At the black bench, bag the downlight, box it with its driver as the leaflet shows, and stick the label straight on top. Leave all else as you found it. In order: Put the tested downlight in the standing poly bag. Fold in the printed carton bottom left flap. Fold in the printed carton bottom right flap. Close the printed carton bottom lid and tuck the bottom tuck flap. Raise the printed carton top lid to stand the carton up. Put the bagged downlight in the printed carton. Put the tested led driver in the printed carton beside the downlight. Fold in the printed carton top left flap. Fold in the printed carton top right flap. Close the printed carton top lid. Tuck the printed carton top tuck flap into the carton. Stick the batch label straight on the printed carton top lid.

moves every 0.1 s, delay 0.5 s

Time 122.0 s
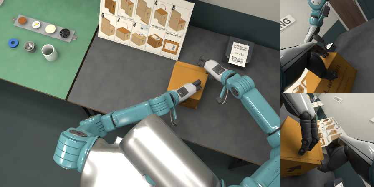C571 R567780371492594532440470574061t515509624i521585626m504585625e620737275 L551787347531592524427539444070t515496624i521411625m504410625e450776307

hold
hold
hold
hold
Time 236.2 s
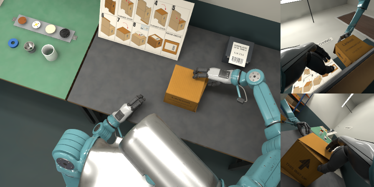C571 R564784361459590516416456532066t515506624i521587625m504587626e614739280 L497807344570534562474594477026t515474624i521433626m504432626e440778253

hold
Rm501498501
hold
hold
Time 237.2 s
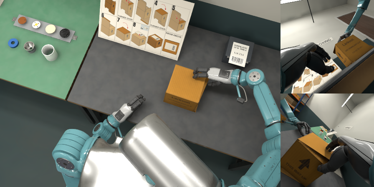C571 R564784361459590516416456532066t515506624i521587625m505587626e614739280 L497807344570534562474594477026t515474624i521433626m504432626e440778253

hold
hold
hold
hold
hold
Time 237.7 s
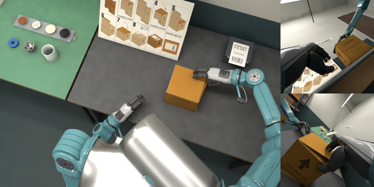C571 R564784361459590516416456532066t515506624i521587625m504587625e614739280 L497807344570534562474594477026t515474624i521433626m504432626e440778253

hold
hold
hold
Rm500499500
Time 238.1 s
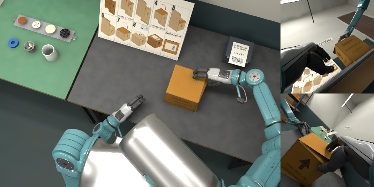C571 R564784361459590516416456532066t515506624i521587625m504587625e614739280 L497807344570534562474594477026t515474624i521433626m504432626e440778253

hold
hold
Rm501498500
hold
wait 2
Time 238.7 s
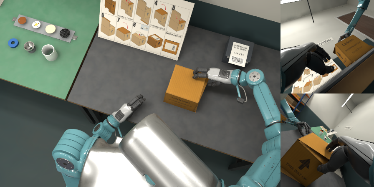C571 R564784361459590516416456532066t515506624i521587625m504588625e614739280 L497807344570534562474594477026t515474624i521433626m504432626e440778253

Rm500498500
hold
hold
hold
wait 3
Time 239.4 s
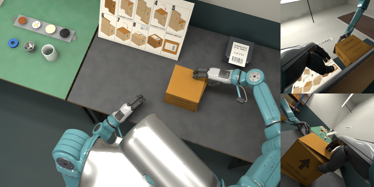C571 R564784361459590516416456532066t515506624i521587625m505588625e614739280 L497807344570534562474594477026t515474624i521433626m504432626e440778253

Rm499498500
hold
hold
hold
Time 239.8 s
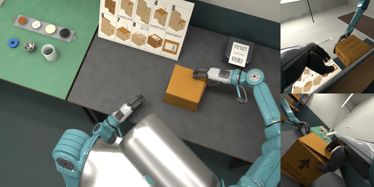C571 R564784361459590515416456532066t515506624i521587625m504587625e614739280 L497807344570534562474594477026t515474624i521433626m504432626e440778253

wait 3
Rm500498500
hold
hold
Rm501498500
hold
hold
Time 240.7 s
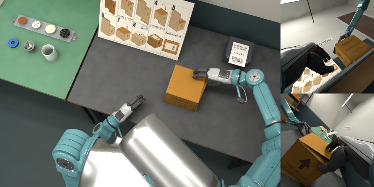C571 R564784361459590516416456532066t515506624i521587625m504587625e614739280 L497807344570534562474594477026t515474624i521433626m504432626e440778253

hold
hold
hold
hold
hold
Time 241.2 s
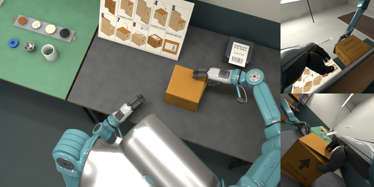C571 R564784361459590516416456532066t515506624i521587625m504587625e614739280 L497807344570534562474594477026t515474624i521433626m504432626e440778253

hold
Rm499498500
hold
Rm499498501
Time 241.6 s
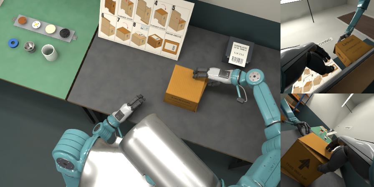C571 R564784361459590516416456532066t515506624i521587625m505587625e614739280 L497807344570534562474594477026t515474624i521433626m504432626e440778253

hold
hold
Rm500498500
hold
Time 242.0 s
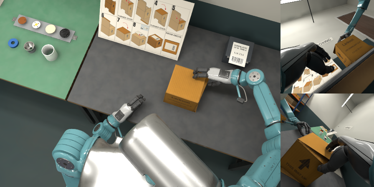C571 R564784361459590516416456532066t515506624i521587625m504587625e614739280 L497807344570534562474594477026t515474624i521433626m504432626e440778253

hold
hold
hold
hold
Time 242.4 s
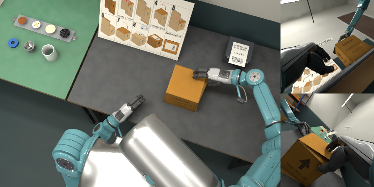C571 R564784361459590516416456532066t515506624i521587625m504587626e614739280 L497807344570534562474594477026t515474624i521433626m504432626e440778253

Rm501498499
hold
hold
Rm500498500
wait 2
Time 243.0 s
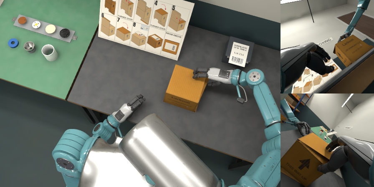C571 R564784361459590516416456532066t515506624i521587625m504587626e614739280 L497807344570534562474594477026t515474624i521433626m504432626e440778253

hold
hold
hold
Rm500498501
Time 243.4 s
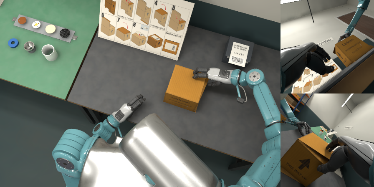C571 R564784361459590516416456532066t515506624i521587625m504587625e614739280 L497807344570534562474594477026t515474624i521433626m504432626e440778253

hold
hold
hold
Rm499498500
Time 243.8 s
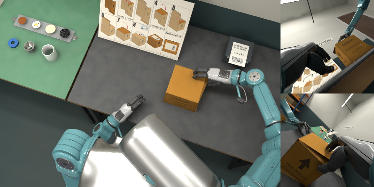C571 R564784361459590516416456532066t515506624i521587625m504587625e614739280 L497807344570534562474594477026t515474624i521433626m504432626e440778253

hold
hold
Rm500499500
hold
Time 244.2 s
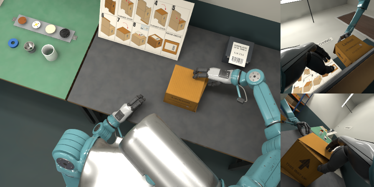C571 R564784361459590516416456532066t515506624i521587625m504587626e614739280 L497807344570534562474594477026t515474624i521433626m504432626e440778253

hold
hold
hold
hold
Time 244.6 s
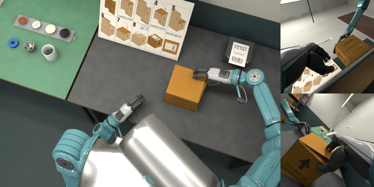C571 R564784361459590516416456532066t515506624i521587625m504587626e614739280 L497807344570534562474594477026t515474624i521433626m504432626e440778253

hold
Rm500499499
hold
hold
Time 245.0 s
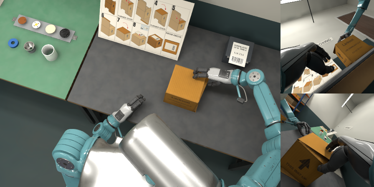C571 R564784361459590516416456532066t515506624i521587625m504587626e614739280 L497807344570534562474594477026t515474624i521433626m504432626e440778253

hold
hold
Rm500498501
hold
hold
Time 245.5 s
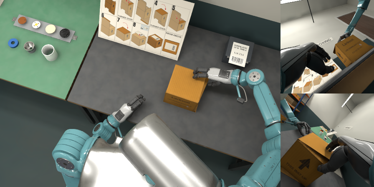C571 R564784361459590515416456532066t515506624i521587625m504588625e614739280 L497807344570534562474594477026t515474624i521433626m504432626e440778253

hold
hold
hold
hold
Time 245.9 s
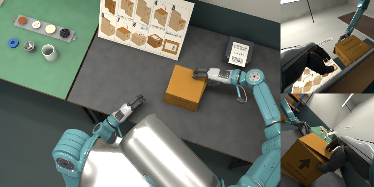C571 R564784361459590515416456532066t515506624i521587625m504587625e614739280 L497807344570534562474594477026t515474624i521433626m504432626e440778253

hold
hold
hold
hold
hold
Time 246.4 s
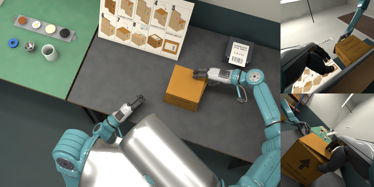C571 R564784361459590516416456532066t515506624i521587625m504587625e614739280 L497807344570534562474594477026t515474624i521433626m504432626e440778253

hold
L499492501500508500500
L499483502500515500500
L499480504500518500500
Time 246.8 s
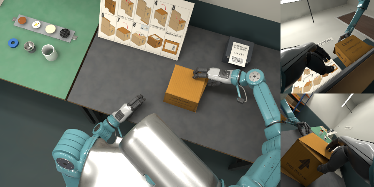C571 R564784361459590516416456532066t515506624i521587625m504587625e614739280 L497807344570534562474594477026t515474624i521433626m504432626e440778253

L500481504500519500500
L503481505500519500500
L505483507500518500500
L507484509500518499500e484499540
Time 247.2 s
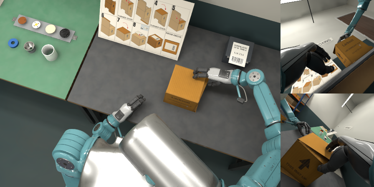C571 R564784361459590516416456532066t515506624i521587625m504588626e614739280 L497804344575534557473594479026t515474624i521433626m504432626e434778256

L509485511500519499500
L510485512500519500500
L511486512500518501500
L512487512500518500500
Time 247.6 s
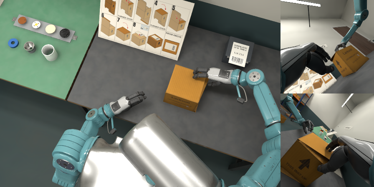C571 R564784361459590516416456532066t515506624i521587625m504587625e614739280 L498796345587534535468594487026t515474624i521433626m504432626e424778269

L512489513500519500500
Rm501499499 L513494514500519500500
L514498514500518501500
L513501512500515501500
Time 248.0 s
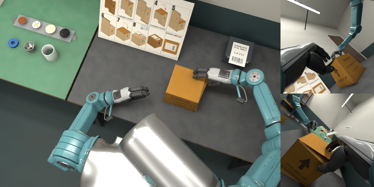C571 R564784361459590516416456532066t515506624i521587625m504587625e614739280 L502790348594534510466594497026t515474624i521433626m504432626e422777287

Rm500498500 L510502510500512500500
L508502507500509500500
L506502505500507501500
Rm500498501 L504501503500504501500
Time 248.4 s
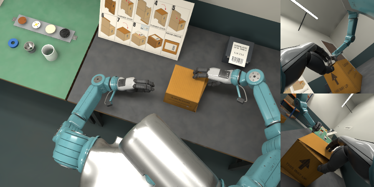C571 R564784361459590516416456532066t515506624i521587625m504587625e614739280 L507786353593534484467594506026t515474624i521433626m504432626e429774306

L502501502500502500500
Rm499498501
hold
hold
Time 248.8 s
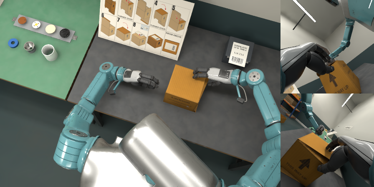C571 R564784361459590515416456532066t515506624i521587625m505588625e614739280 L511787356589534469468594511026t515474624i521433626m504432626e438770317

hold
Lt506498500i501494501m500499500
Lt531484496i501477500m500484504
Lt548464483i503450491m500462503
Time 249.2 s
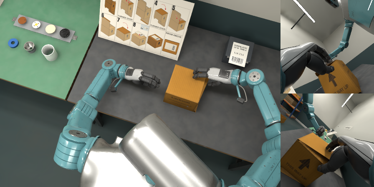C571 R564784361459590516416456532066t515506624i521587625m504587625e614739280 L512787357588534467468594512026t515474624i521433626m504432626e439769319

Rm500499500 Lt546447467i504438478m500432489
Lt519440456i504450475m500436479
Lt492451462i503471480
Lt487472478i501491492m501482487
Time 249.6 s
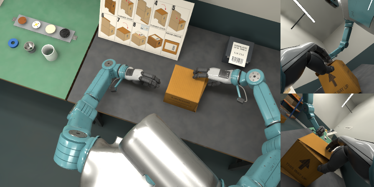C571 R564784361459590516416456532066t515506624i521587625m504587626e614739280 L512787357588534467468594512027t518473625i521430626m504432626e439769319

Lt495491493i500507506m501493494
Lt501506506i498552520m500524514
Rm500499499 Lt498518517i495589497m500582512
Lt486528523i495586460m501606473
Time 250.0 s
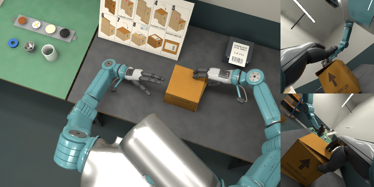C571 R564784361459590516416456532066t515506624i521587625m504587626e614739280 L512787357588534467468594512037t570416589i526366606m504362616e439769319

Lt477528519i497549444m501581444
Rm500498500 Lt479519512
Lt487509503
Lt495504501i500500496m500500493
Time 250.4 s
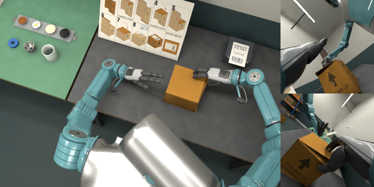C571 R564784361459590516416456532066t515506624i521587625m504587625e614739280 L512787357588534467468594512010t560401579i525389618m504364617e439769319

Lt499504502m500499495
Lt500503501
R499501500m501498501 Lt500503500m500499497
R498501498 Lt499501500 B502499500
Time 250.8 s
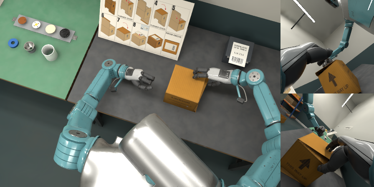C571 R564784361459590515416456532066t515506624i521587625m504588625e614739280 L512787357588534467468594512000t537430601i521458566m505461571e439769319

R497501496 Lt499500500 B504498501
R497501494 Lt499500500 B507497501
R495501493m500499500e505497495 B508497501
R494501492 B510497500
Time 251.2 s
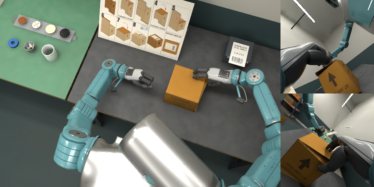C571 R564784361459590515416456532066t515506624i521587625m504587625e614739280 L512787357588534467468594512000t535434602i521458564m505460565e439769319

R493501490m499499500 B511496501
R492501489 B512496501
R492501488 B513496501
R491501487 B514495501
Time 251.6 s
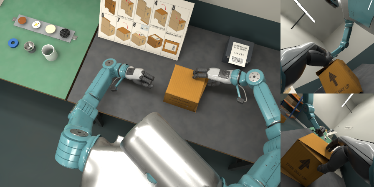C571 R564784361459590516416456532066t515506624i521587625m505587626e618739281 L513787358588534467468594512000t535435602i521458564m505460564e441769321

R490501487 B515495501
R491501486 B515495501
R491501487 B515495501
R490501487 B515494501
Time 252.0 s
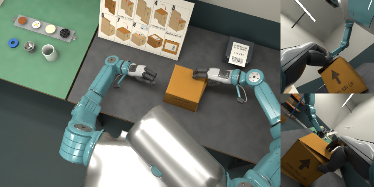C571 R564784361459590515416456532066t515506624i521587625m504587625e623739282 L516787362588534467468594512000t535435602i521458564m505460564e444769325

R490501487 B514495501
R492501487 B513495501
R492501488500501500500 B513496501
R492501489e505496495 B512496501
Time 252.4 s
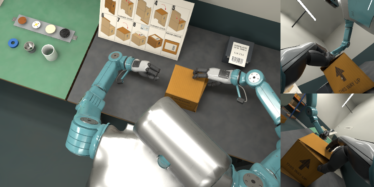C571 R564784361459590515416456531066t515506624i521587625m504587625e630739284 L520787368588534467468594512000t535435602i521458564m505460564e448769330

R494501491 B510496501
R495500492 B508497501
R495500493m500498500 B507498501
R496501495 B505498500
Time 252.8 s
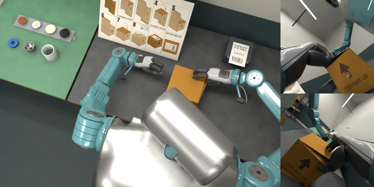C571 R564784361459590515416456531066t515506624i521587625m504588625e635740286 L524787373588534468468594512000t535435602i521458564m505460564e452769335

B503499500
R500501499
hold
hold
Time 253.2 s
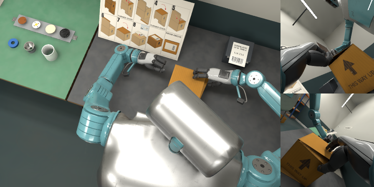C571 R564784361459590516416456532066t515506624i521587625m504588625e639738288 L526787377588534468468594512000t535435602i521458564m505460564e454769338

hold
R500500500500500500500m501499500
hold
hold
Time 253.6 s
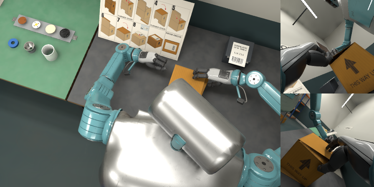C571 R563784361459590516416456531066t515506624i521587625m504587625e640738288 L527787378588534468468594512000t535435602i521458564m505460564e455769339

hold
hold
hold
hold
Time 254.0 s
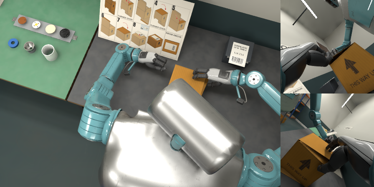C571 R563784361459590516416456532066t515506624i521587625m505587625e640739288 L527787378588534468468594512000t535435602i521458564m505460564e455769339

Rm499500500
hold
hold
hold
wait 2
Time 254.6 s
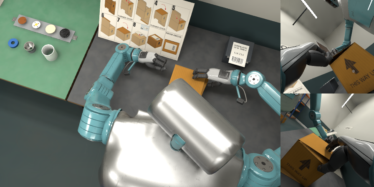C571 R563784361459590516416456531066t515506624i521587625m505587625e640738288 L527787378588534468468594512000t535435602i521458564m505460564e455769339

hold
hold
hold
hold
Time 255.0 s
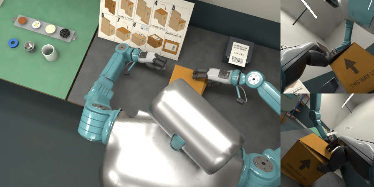C571 R563784361459590516416456531066t515506624i521587625m504587625e640738288 L527787378588534468468594512000t535435602i521458564m505460564e455769339

hold
Rm500501500
hold
hold
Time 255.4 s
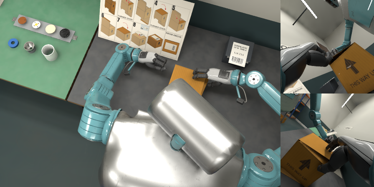C571 R563784361459590516416456531066t515506624i521587625m504587625e640738288 L527787378588534468468594512000t535435602i521458564m505460564e455769339

hold
hold
hold
hold
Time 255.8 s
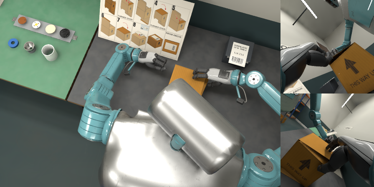C571 R563784361459590516416456531066t515506624i521587625m504587625e640738288 L527787378588534468468594512000t535435602i521458564m505460564e455769339

hold
hold
hold
hold
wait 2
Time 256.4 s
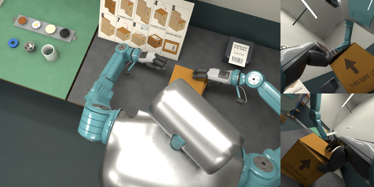C571 R563784361459590516416456532066t515506624i521587625m504588625e640738288 L527787378588534468468594512000t535435602i521458564m505460564e455769339

hold
hold
hold
hold
hold
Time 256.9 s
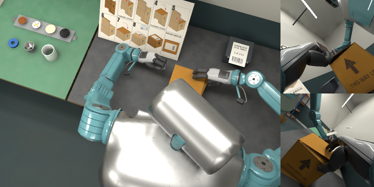C571 R563784361459590516416456532066t515506624i521587625m504588625e640738288 L527787378588534468468594512000t535435602i521458564m505460564e455769339

hold
hold
hold
hold
hold
